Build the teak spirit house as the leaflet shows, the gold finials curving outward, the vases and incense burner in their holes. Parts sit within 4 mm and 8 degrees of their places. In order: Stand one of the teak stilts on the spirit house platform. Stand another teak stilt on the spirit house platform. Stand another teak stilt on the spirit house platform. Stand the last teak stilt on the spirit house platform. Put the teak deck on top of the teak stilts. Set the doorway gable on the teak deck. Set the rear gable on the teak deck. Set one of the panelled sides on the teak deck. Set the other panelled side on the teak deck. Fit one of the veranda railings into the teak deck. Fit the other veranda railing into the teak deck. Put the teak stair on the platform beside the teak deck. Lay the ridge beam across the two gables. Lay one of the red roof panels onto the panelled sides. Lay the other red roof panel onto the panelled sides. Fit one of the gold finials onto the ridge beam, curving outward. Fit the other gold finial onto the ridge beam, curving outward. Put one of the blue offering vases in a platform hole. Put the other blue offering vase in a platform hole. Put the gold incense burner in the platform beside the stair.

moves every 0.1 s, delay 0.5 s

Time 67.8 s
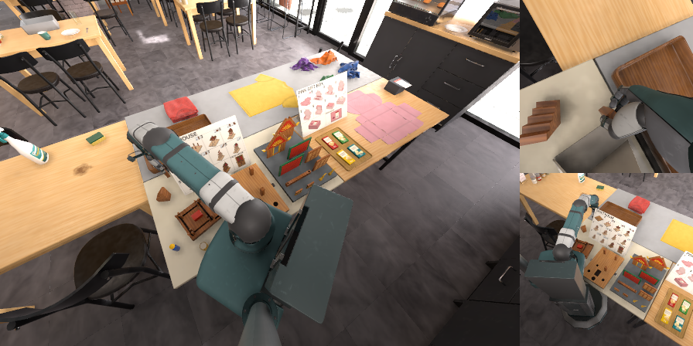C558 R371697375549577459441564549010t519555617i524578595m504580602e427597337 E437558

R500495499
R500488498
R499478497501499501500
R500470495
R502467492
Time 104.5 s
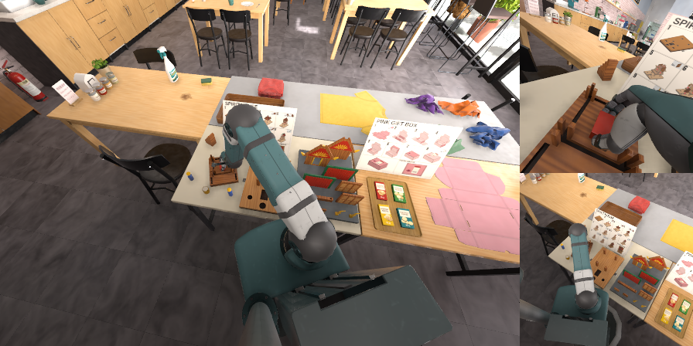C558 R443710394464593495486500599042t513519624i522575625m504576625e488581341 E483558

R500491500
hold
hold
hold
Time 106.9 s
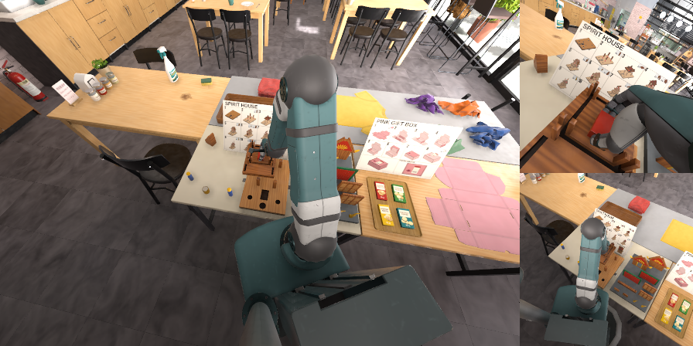C558 R504677388474597504515500599041t516519624i521575625m504575625e523545326 E483558

R501501499
hold
hold
hold
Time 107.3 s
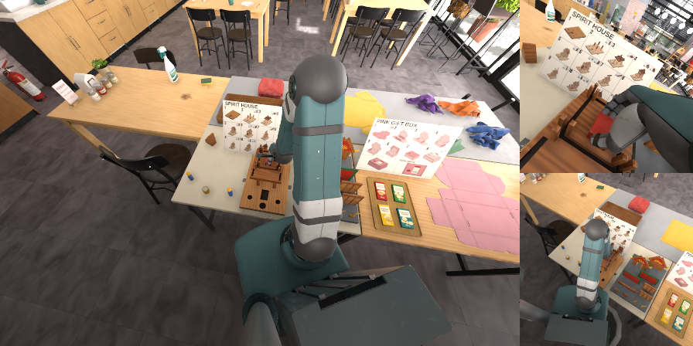C558 R511681384476597505518500598042t516519624i521575625m504575625e525547328 E483558

hold
hold
hold
R501503500500499499500
R502507500500498498500
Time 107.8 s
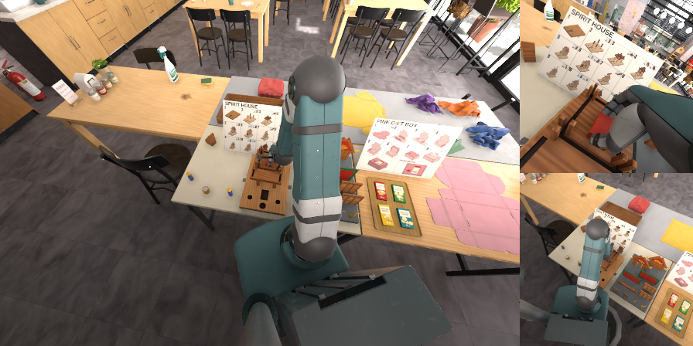C558 R511682384476597505518500598042t516519624i521575625m504575625e525547328 E483558

R501509500
R500509500t503542484
R500508500
R500506500
R500503500
hold
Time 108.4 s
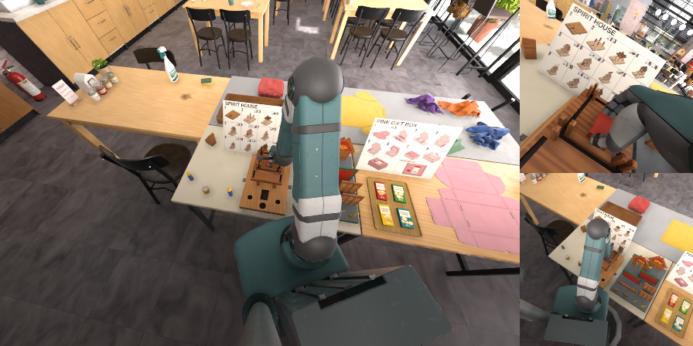C558 R511685384477597504516499599042t516519624i521575625m504575625e525549331 E483558

hold
R500501499t502533490i499478494m501488497
Rt500512498i500492499m500496499
Rt500499500i500501500m500501500
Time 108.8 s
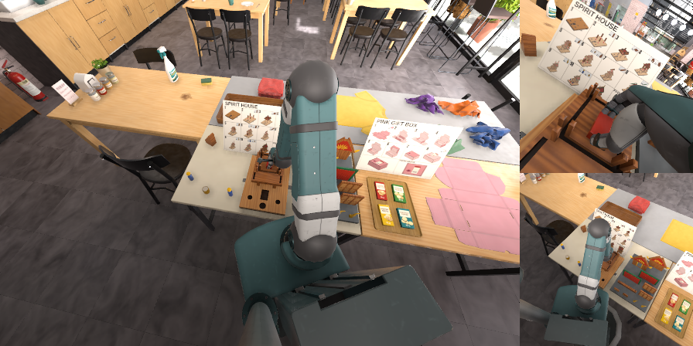C558 R511687385477597505516499599042t516519624i521575625m504575625e525551333 E483558

Rt500497500i500503500m500503500
Rt500495500i500505500m500505500
Rt499493500i500507500m500507500
Rt499496500m500504500
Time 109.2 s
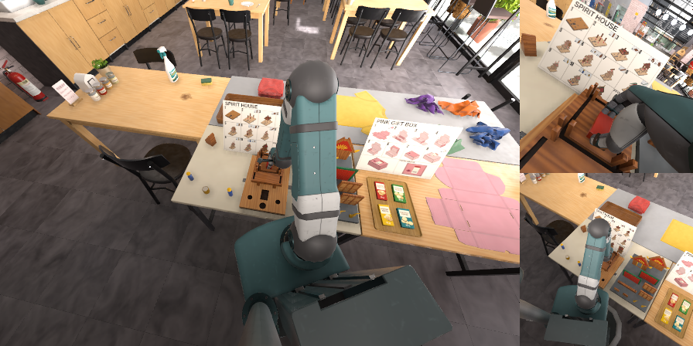C558 R511687384477597505517499599042t516518624i521575625m504575625e525551334 E483558

Rt499499500i499500500m500500499
Rt500502500i500498500m500498500
Rt500502500
Ri500499500
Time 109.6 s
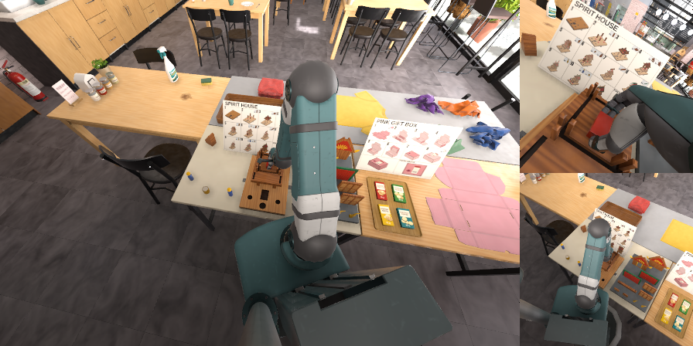C558 R511688384477597504516499599053t516513624i521580626m504581625e525552334 E483558

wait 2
R500497500
R500494500
R500489500
R500486501
R500487500
R500490500
